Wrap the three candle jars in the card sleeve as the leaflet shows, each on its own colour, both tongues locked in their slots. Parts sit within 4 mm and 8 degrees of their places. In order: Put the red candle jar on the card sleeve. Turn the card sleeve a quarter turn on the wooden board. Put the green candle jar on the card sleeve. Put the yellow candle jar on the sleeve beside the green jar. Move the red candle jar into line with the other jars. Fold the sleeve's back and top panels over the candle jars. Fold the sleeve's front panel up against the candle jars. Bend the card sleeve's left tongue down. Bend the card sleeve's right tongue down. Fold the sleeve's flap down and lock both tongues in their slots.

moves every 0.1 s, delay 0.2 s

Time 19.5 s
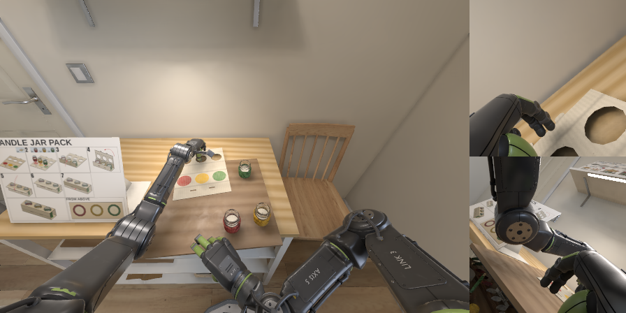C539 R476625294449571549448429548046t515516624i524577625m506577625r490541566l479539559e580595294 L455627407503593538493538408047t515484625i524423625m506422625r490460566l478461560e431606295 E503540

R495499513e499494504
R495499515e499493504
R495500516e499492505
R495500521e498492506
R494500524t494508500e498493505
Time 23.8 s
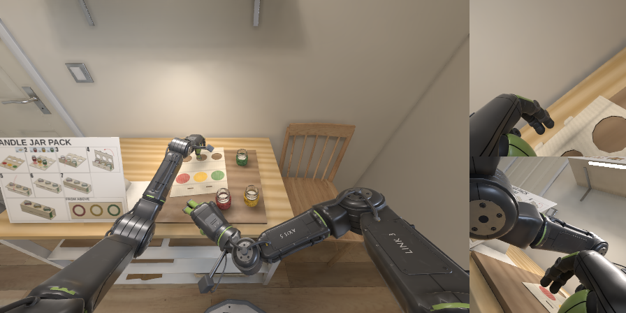C539 R465618318449570549449429549040t514522624i524577625m506577625r490541566l479539559e574582301 L456618405505593537495537407069t516499624i524416626m506415625r490460566l478461560e430606295 E503540

R526462511501506501500e523475498 L513482452496494485500
R534472515501507501500e530479492 L514485451496493484500e502518479
R541486518501507501500e537486486 L514489449496493484500e494516479
R544496519501506501500e540492480 L514493449495493484500e497517477
R546500518501506500500e541494475 L514497448495494484500e503519473
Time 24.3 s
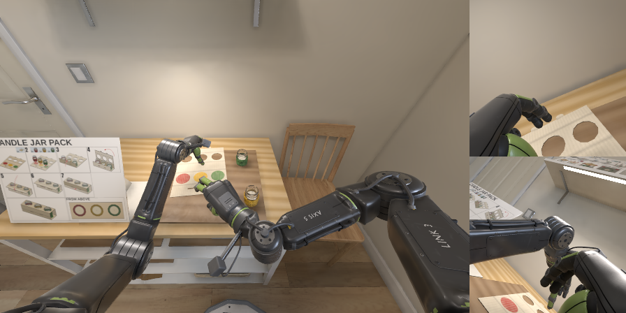C539 R478597324453568556456427552047t515516624i524577625m506577625r490541566l479539559e585569302 L463607381525591533515530406077t515500625i524408626m506407625r490460566l478461560e430615285 E503540

R547501515501506500500e540495471 L514501448496494483500e498517470
R548501512501505500500e539495468 L514506448496493483500e499518465
R548501510501505500500e537494465 L512509449495493484500e497517462
R548501507500505500500e534494462 L512512451495494485500e495515459
R548501505500505500500e532495459 L511514456496495486500e500514455
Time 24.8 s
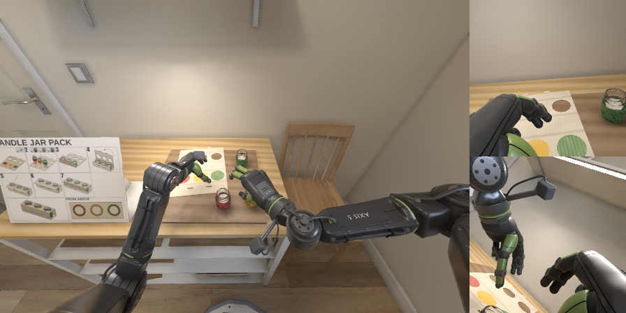C539 R507596334460567563463425555047t515516624i524577625m506577625r490541566l479539559e612564283 L472606350550581532537514408077t515500625i524408626m506407625r490460566l478461560e429627265 E503540

R549501503501505500500e529495456 L508512465497496489500e503511460
R549501500501505500500e525495454 L505508476498497493500e498505473
R549501498500505500500e522495452 L503504488499499496500e495501487
R548501496500506501500e518495452
R548501493500506501500e514494451 L499500500
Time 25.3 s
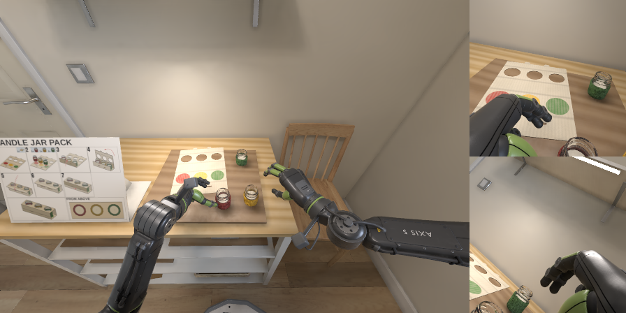C539 R532597337465566567468425558047t515516624i524577625m506577625r490541566l479539559e625562264 L476611332562571533546501411077t515500625i524408626m506407625r490460566l478461560e428632249 E503540

R548501491501505500500
R547500489501505500500
R547500487500506500500
R544501486500506500500
R539501486501506500500
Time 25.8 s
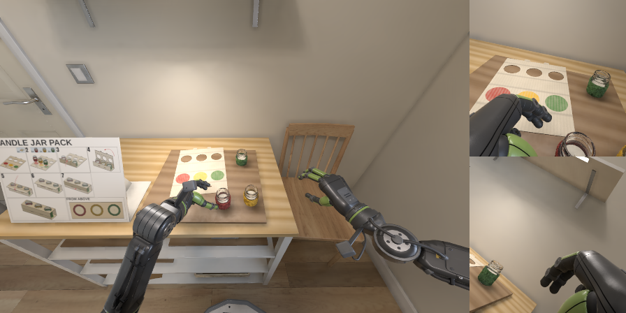C539 R559597333471565571475424560047t515516624i524577625m506577625r490541566l479539559e632558237 L477612332563570532545500411077t515500625i524408626m506407625r490460566l478461560e427632248 E503540

R530501488501505500500
R520500492500503500500 L499500500
R509500497
hold
hold
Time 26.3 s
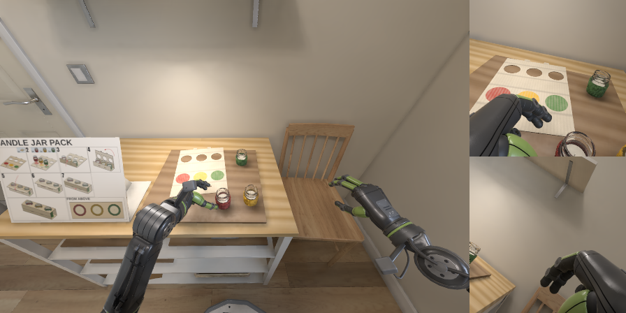C539 R580598326478564573481423561047t515516624i524577625m506577625r490541566l479539559e631554218 L476612332563571532545500411077t515500625i524408626m506407625r490460566l478461560e427632248 E503540

hold
R499499500
R498499501
hold
R498499501
hold
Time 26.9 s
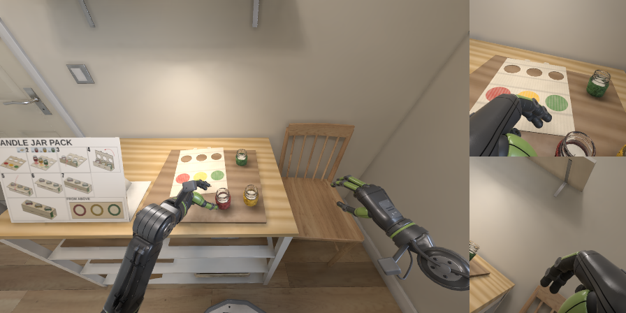C539 R580598326478564573481423561047t515516624i524577625m506577625r490541566l479539559e631554219 L476612332563571532545500411077t515500625i524408626m506407625r490460566l478461560e427632248 E503540

hold
L500501500
L506506502
L513512505e501500501
L516516507e496499503
L516518508e500500501
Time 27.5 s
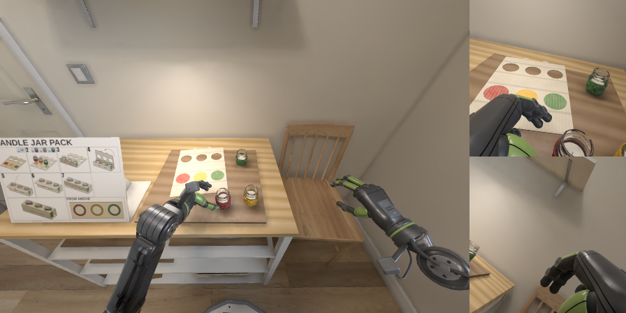C539 R579598326478564573481423561047t515516624i524577625m506577625r490541566l479539559e631554219 L479614332563571532545500411077t515500625i524408626m506407625r490460566l478461560e428632247 E503540

L515517507
L513515506
L507509504
hold
hold
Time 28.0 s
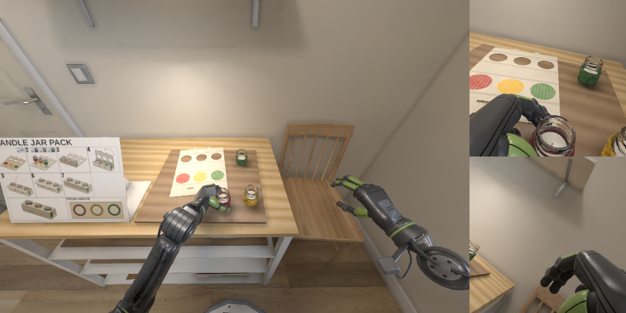C539 R579598326478564573481423561047t515516624i524577625m506577625r490541566l479539559e631554219 L487623336563571532545500411077t515500625i524408626m506407625r490460566l478461560e430632247 E503540

Lt500496500i500505500m500506501
L499499500t500490500i500511500m500512501
Lt500490500i500511500m500512500
Lt500490500i500511500m500512500
Lt500491500i500511500m500506500
Lt500491500i500505500m500499500
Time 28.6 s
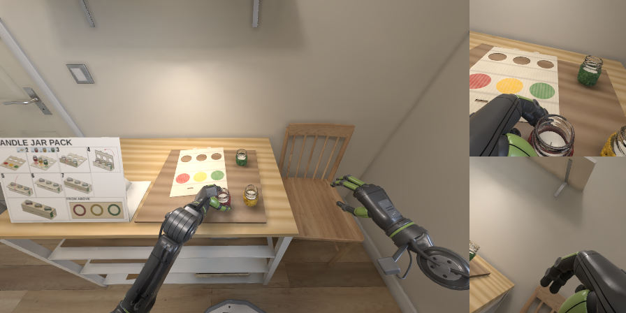C539 R579598326478564573481423561047t515516624i524577625m506577625r490541566l479539559e631554219 L487623336563571532545500411060t515492625i524417626m506417626r490460566l478461560e430632247 E503540

Lt500498500i500501500m500502499l501500499
Lt501490499i499504499m500507498r500499498l501500498
Lt501483497i499510498m500512497r500500497l501500497
Lt502479497i499511498m500512497
Lt502477496i499512498m500513497r500500497l501500497
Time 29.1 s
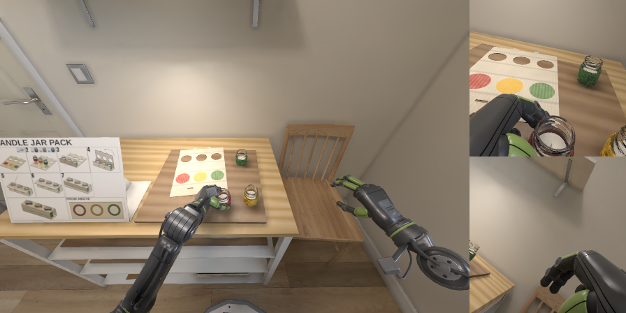C539 R579598326478564573481423561047t515516624i524577625m506577625r490541566l479539559e631554219 L487623336563571532545500411052t515488625i524422626m506421625r490460566l479461559e430632247 E503540

Lr500500497
Lt501477496l501500498
Lr500500497l500500498
hold
Lr500499497l500500498
hold
Lr500499498l500499498
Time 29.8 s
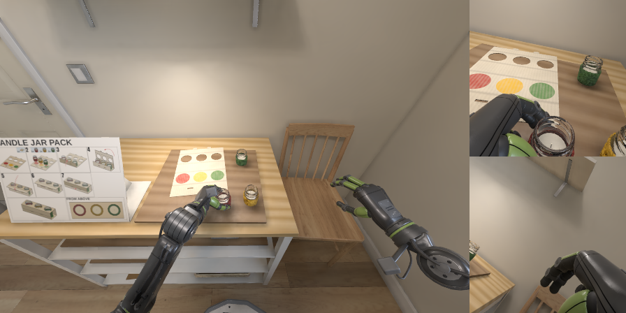C539 R579598326478564573481423561047t515516624i524577625m506577625r490541566l479539559e631554219 L487623336563571532545500411050t515488624i524423625m506422625r490460558l479461553e430632247 E503540

L498499500
hold
Lr500499499l500499499
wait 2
L497490502r499499499l500499499
L492482505500499500500
L480485513500495500500
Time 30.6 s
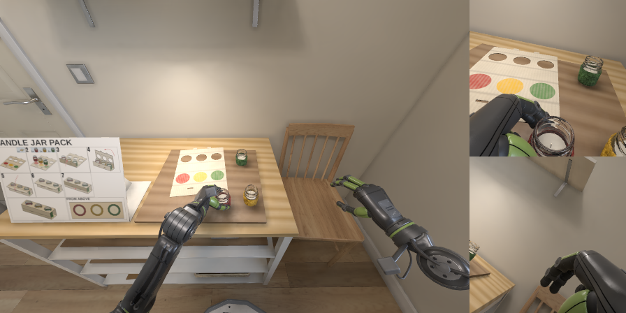C539 R579598326478564573481423561047t515516624i524577625m506577625r490541566l479539559e631554219 L487622336563571532545500411050t515488624i524423625m506422625r490458557l478459551e430632248 E503540

L468491521500491500500
L461496526500489500500
L459498528500489500500e489495512
L459498528500489500500e488494513
L458498528500489500500
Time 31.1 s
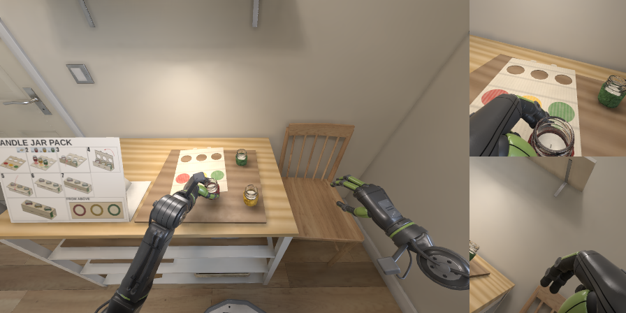C539 R579598326478564573481423561047t515516624i524577625m506577625r490541566l479539559e631554219 L472617346558571541557500418050t515488624i524423625m506422625r490458556l478458551e427630255 E503540

L458499528500489500500
L459499528500489500500
L461499526501488500500
L464500523501489500500
L473502517500493500500
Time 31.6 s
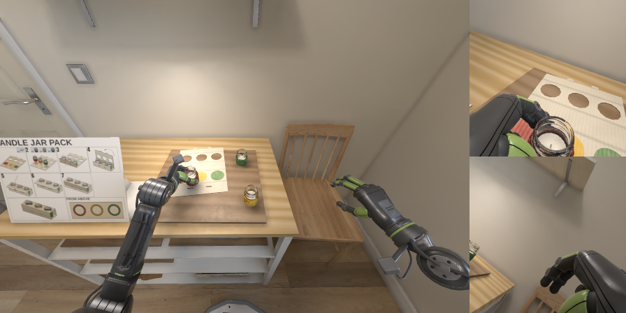C539 R580598326478564573481423561047t515516624i524577625m506577625r490541566l479539559e631554219 L449617363548571551573500431050t515488624i524423625m506422625r490458556l478458551e423627262 E503540

L483505511500496500500e495497504
L492503505
hold
L500499499
hold
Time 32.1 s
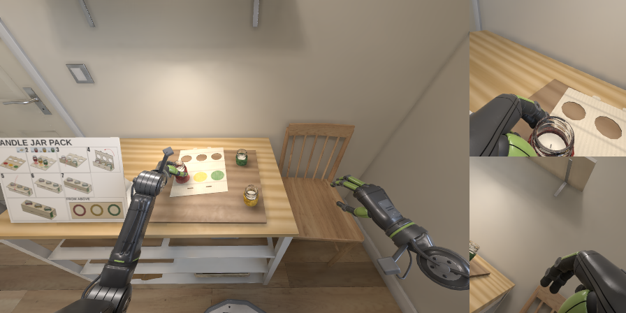C539 R580598326478564573481423561047t515516624i524577625m506577625r490541566l479539559e631554219 L439619370543571556579500439050t515488624i524423625m506422625r490458556l478458551e422626264 E503540

hold
hold
hold
L500499499
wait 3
L499504499
L498509499
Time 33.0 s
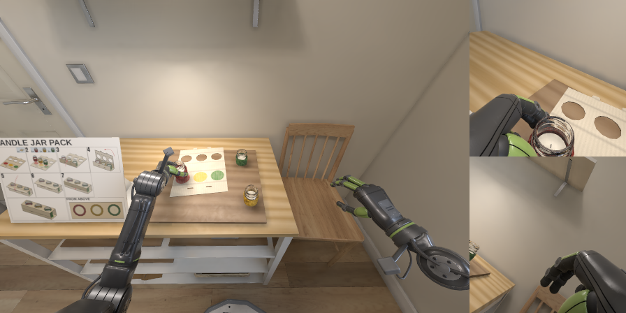C539 R580598326478564573481423561047t515516624i524577625m506577625r490541566l479539559e631554219 L439619369543571556579500439050t515488624i524423625m506422625r490458556l478458551e422626264 E503540

L498510500
L499507500
hold
hold
hold
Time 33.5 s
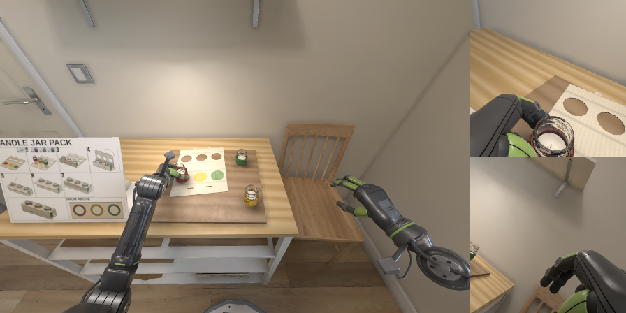C539 R580598326478564573481423561047t515516624i524577625m506577625r490541566l479539559e631554219 L439623369543571556579500439050t515488624i524423625m506422625r490458556l478458551e422627262 E503540

L499500500t500489499i500505499m500506499
Lt501500500i500501500m500501500
Lt500502500i500498500m500498500
Lt500504500i500496500m500496500
Lt500509500i500487500m500488500r500501502l500501501
Li500488500r501503503l501502505
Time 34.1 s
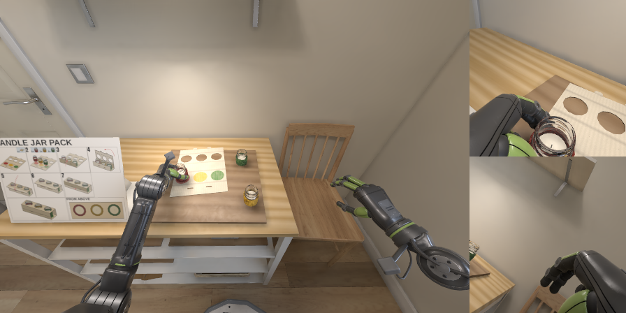C539 R580598326478564573481423561047t515516624i524577625m506577625r490541566l479539559e631554219 L439623369543571556579500439054t515490624i524422625m506421625r490458556l478458551e422627262 E503540

Lt500504500i500492500r500501506l500501504
Lm500498500r500501504l501502504
L498497498t500498500r500500503l501501504
L495491494r500500502l501501504
L492484490r500500502
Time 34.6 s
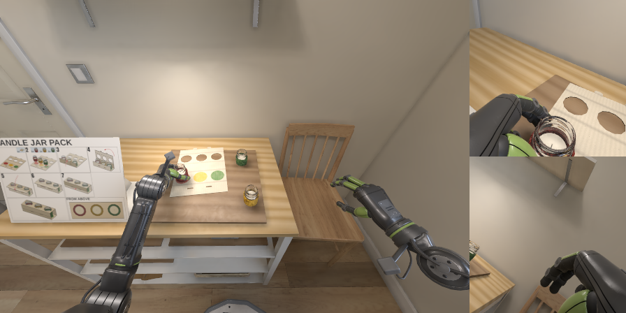C539 R580598326478564573481423561047t515516624i524577625m506577625r490541566l479539559e631554219 L439623369543571556579500439072t515497624i524410625m506410625r490460561l478461555e422627262 E503540

L489479487r500500502
L488475486r500500502l500500501
L490473487r500500502
L492475491r500500502e490494508
L496481496e492494509
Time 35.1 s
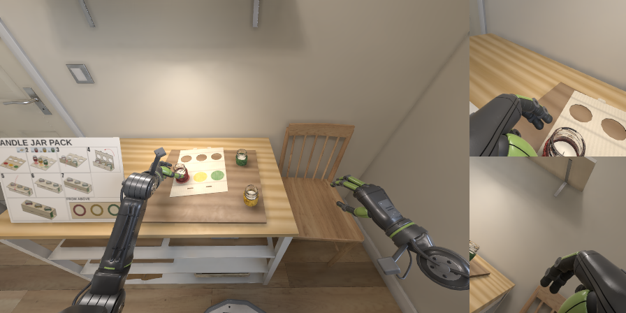C539 R580598326478564573481423561047t515516624i524577625m506577625r490541566l479539559e631554219 L434612363543571556579500439071t515496624i524410625m506410625r490460564l478461559e418625262 E503540

L499487500
hold
hold
L499500500
hold
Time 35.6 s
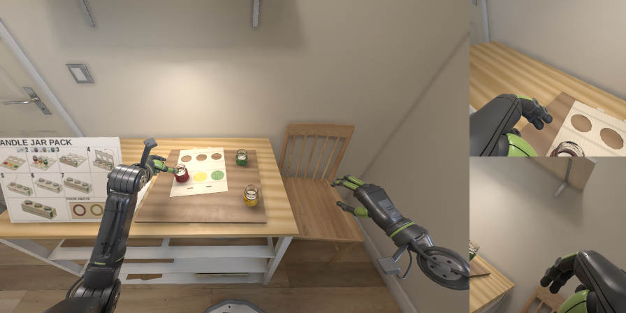C539 R580598326478564573481423561047t515516624i524577625m506577625r490541566l479539559e631554219 L433605362543571556579500439071t515496624i524410625m506410625r490460566l478461559e416623265 E503540

hold
B500500499
B501500490
B501501474
B502502457
B503502445
B504502439
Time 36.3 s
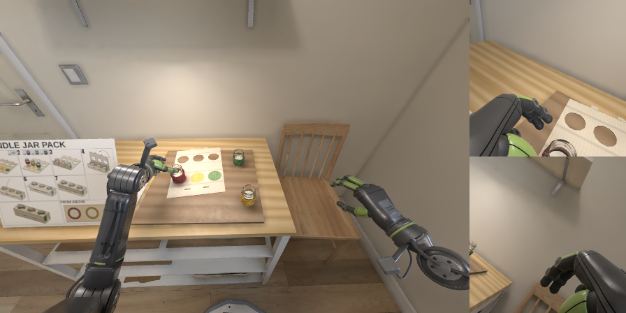C539 R580598326478564573481423562047t515516624i524577625m506577625r490541566l479539559e631554216 L433605362543571556579500439071t515496624i524410625m506410625r490460566l478461559e416623267 E503540

B503502439
B503502445
B502502456
B501501472
hold
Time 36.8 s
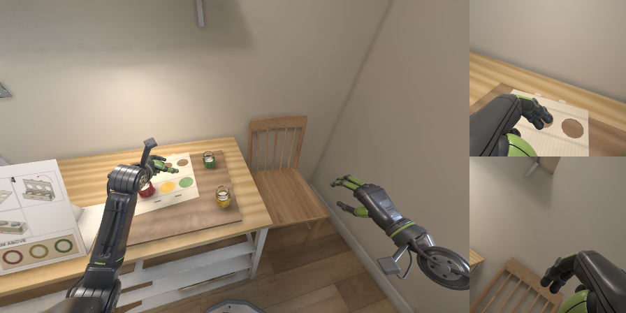C539 R580598326478564573481423561047t515516624i524577625m506577625r490541566l479539559e631554217 L433605362543571556579500439071t515496624i524410625m506410625r490460566l478461559e416623266 E503540

hold
hold
hold
hold
E510501
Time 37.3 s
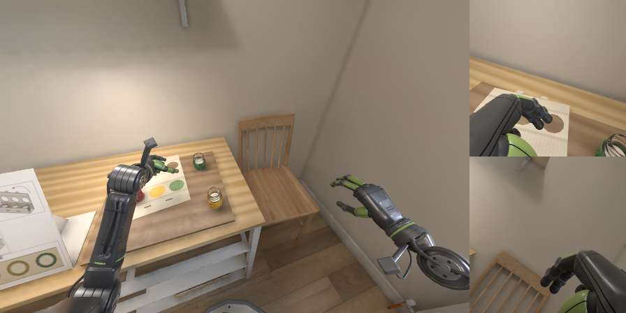C539 R580598326478564573481423561047t515516624i524577625m506577625r490541566l479539559e631554219 L433605362543571556579500439071t515496624i524410625m506410625r490460566l478461559e416623265 E503540

E536504
E568508
E593512
E599512
E585511
E555507
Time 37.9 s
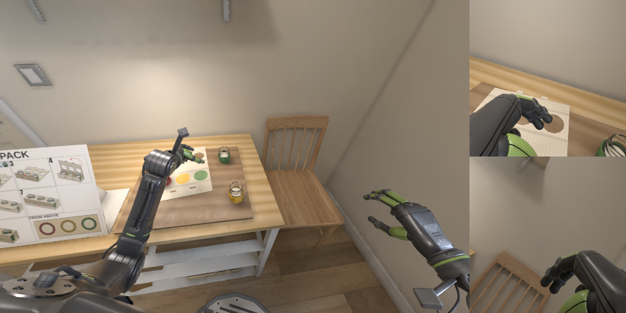C541 R600598305496564576496423564047t515516624i524577625m506577625r490541566l479539559e625553188 L466605374555571545563500422071t515496624i524410625m506410625r490460566l478461559e426623284 E517541

hold
hold
hold
hold
hold
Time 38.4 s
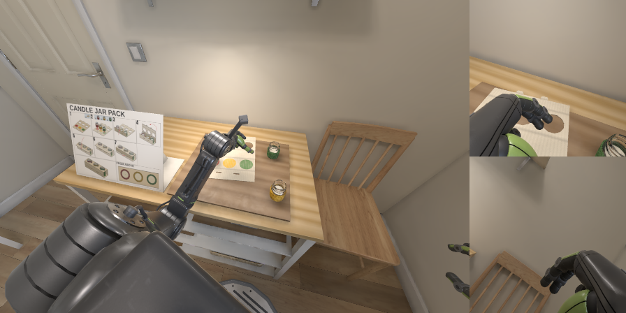C543 R618597271519564574515423562047t515516624i524577625m506577625r490541566l479539559e607552152 L510604377566571526536500407071t515496624i524410625m506410625r490460566l478461559e446622303 E534544

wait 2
Lt500502500i499498500m500506499
Lt500507500i496492500m499522491
Lt500512500i494487500m499542469
Lt500514499i494488499m500539455
Li495492498m501523460
hold
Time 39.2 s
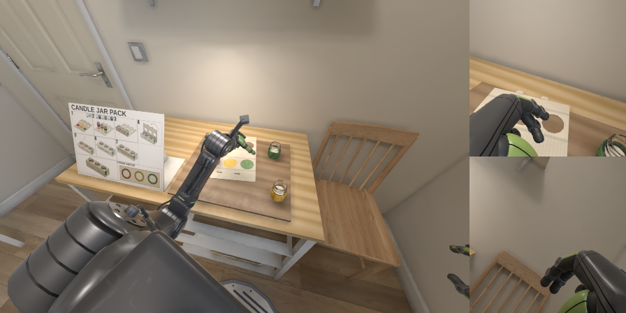C543 R618597271519564574516423562047t515516624i524577625m506577625r490541566l479539559e607552152 L511604377566571526536500407069t515508624i518397625m505450597r490460566l478461559e446622303 E534544

Lm500501492
hold
Lm500500499
hold
L500500501500501501500t500487501i500508500
L501500504502504502500t500484500i499512501
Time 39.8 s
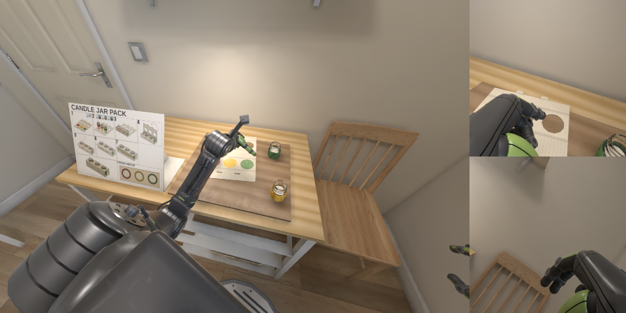C543 R618597271519564574516423562047t515516624i524577625m506577625r490541566l479539559e607552152 L511604377566571526536500407070t515512623i516397625m506457574r490460566l478461559e446622303 E534544

L503499506504508504500t500485498i500512500
L504499509505511507500t500489492i500511490
L505500511506513508500t500488485i500511485
L506500511507514509500t500490485i500511483
L506500511507514509500t501491491i501508492
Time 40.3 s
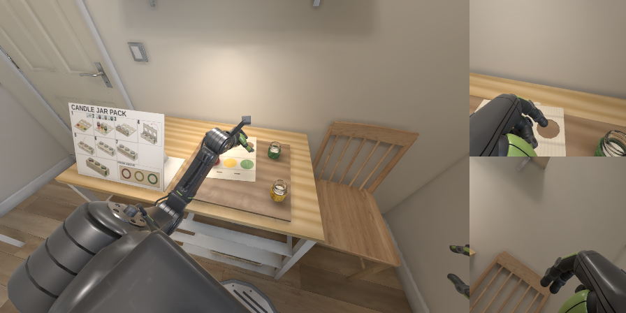C543 R618597271519564574515423562047t515516624i524577625m506577625r490541566l479539559e607552152 L512604380563575522523509403041t516492620i515415621m506457574r490460566l478461559e443620306 E534544

L505500511507514508500t500494496i501505497m500500499r500500499
L504501510507514508500t500497498i500503499m500499500r500499500
L504501509507514509500t500497498i500501498m501500500r500499500
L504501509507514509500t500500499i500501499m500500501r500500501
L503501509507515508500
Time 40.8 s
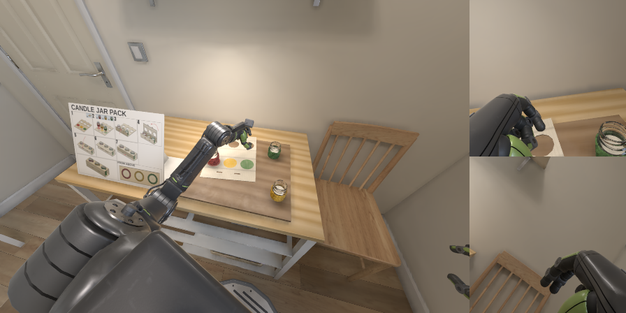C543 R618597271519564574515423562047t515516624i524577625m506577625r490541566l479539559e607552152 L516605386553583515490524404025t516481606i516425608m506456574r490459566l478461559e437612314 E534544

L503502508507515508500
L502503508507514508500
L501503508507514509500
L501503507507514509500
L500503507506514509500
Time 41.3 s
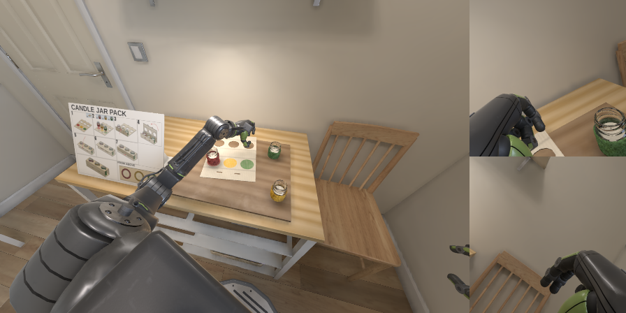C543 R618597271519564574515423562047t515516624i524577625m506577625r490541566l479539559e607552152 L517607390544589513462532413024t516481606i516426607m506456575r490460566l478461559e433606319 E534544

L499504507507514509500
L499504507507514508500
L499504507507514508500
L498505507507515509500
L497505508507515509500
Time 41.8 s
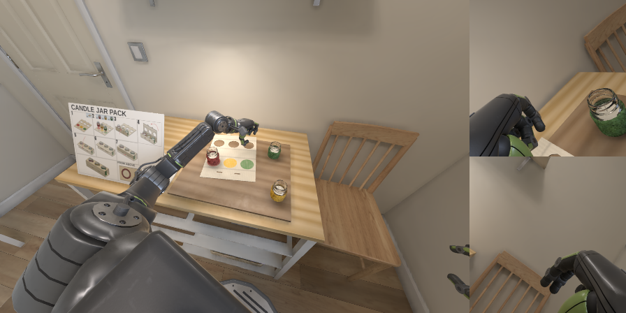C543 R618597271519564574515423562047t515516624i524577625m506577625r490541566l479539559e607552152 L517610395531594515433533434024t516481606i516426607m506456575r490460566l478461559e431598326 E534544

L496505508507514509500
L495506508507514509500
L495506508507514509500
L495506509507514508500
L494506509507515508500
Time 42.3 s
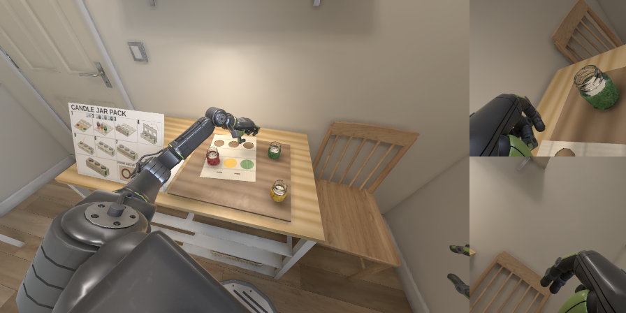C543 R618597271519564574515423562047t515516624i524577625m506577625r490541566l479539559e607552152 L514614400519596520412526459024t516481606i516426607m506456575r490460566l478461559e433593330 E534544

L493505509507515509500
L493505509507514510500
L492506510507514509500
L491506511507514509500
L491506511507514509500
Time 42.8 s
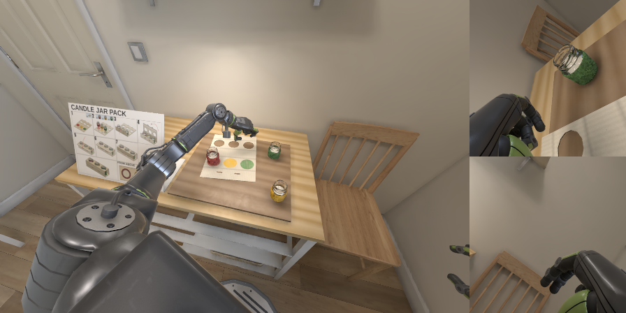C543 R618597271519564574516423562047t515516624i524577625m506577625r490541566l479539559e607552152 L510618405510595529402514488024t516481606i516426607m506456575r490460566l478461559e438589333 E534544

L492505509506513508500
L493504507505511506500
L495502505504508505500
L498500503
hold
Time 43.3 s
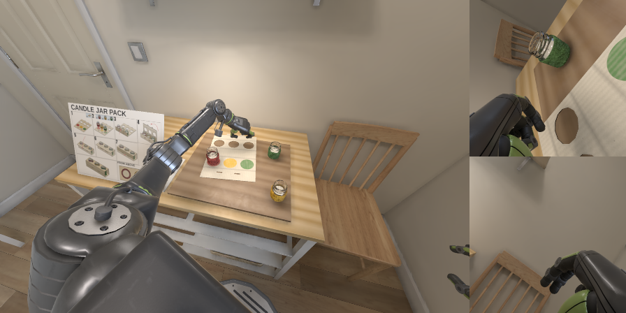C543 R618597271519564574516423562047t515516624i524577625m506577625r490541566l479539559e607552152 L507620410505593536401502510024t516481606i516426607m506456575r490460566l478461559e442585336 E534544

L499499499
hold
L499501499
L499508499
L499515498
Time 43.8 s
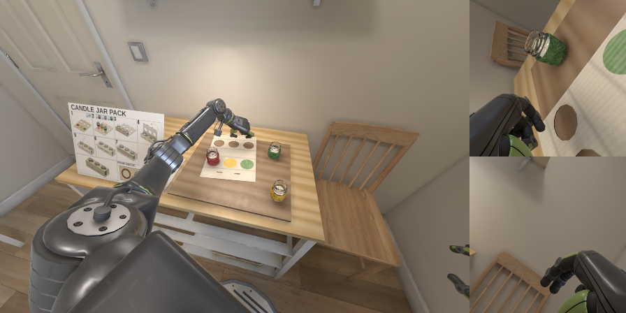C543 R618597271519564574515423562047t515516624i524577625m506577625r490541566l479539559e607552152 L506621411504593537401500512024t516481606i516426607m506456575r490460566l478461559e443585336 E534544

L499518498
L499517498500499500500
L499513498
L499509499
L499508500
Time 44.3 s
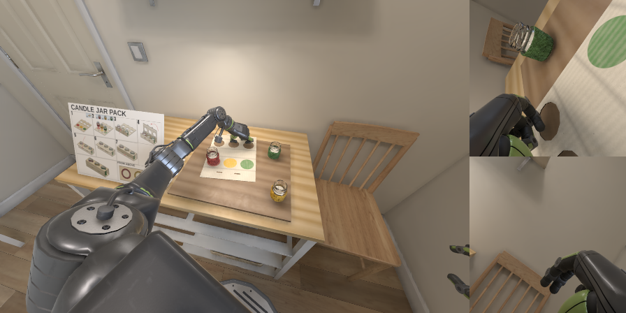C543 R618597271519564574515423562047t515516624i524577625m506577625r490541566l479539559e607552152 L506629410504593537401500511024t516481606i516426607m506456575r490460566l478461559e443588335 E534544

L499507499
hold
L499504499t501500500i500499501
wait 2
Lt501496500i500504501
hold
